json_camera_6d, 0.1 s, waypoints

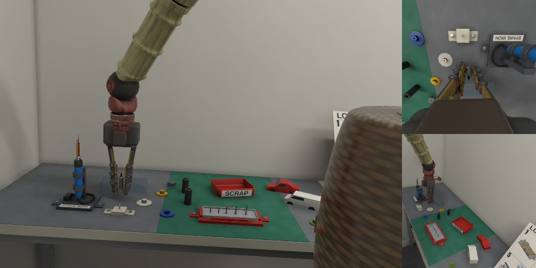R -223 142 935, -7 98 21, -100 -6 -7, 20. Camera 1197, 7 -97 -21
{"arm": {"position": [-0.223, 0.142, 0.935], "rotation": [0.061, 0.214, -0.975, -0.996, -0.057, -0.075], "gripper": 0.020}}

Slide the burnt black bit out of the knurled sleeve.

{"arm": {"position": [-0.222, 0.136, 0.934], "rotation": [0.048, 0.218, -0.975, -0.996, -0.062, -0.063], "gripper": 0.010}}
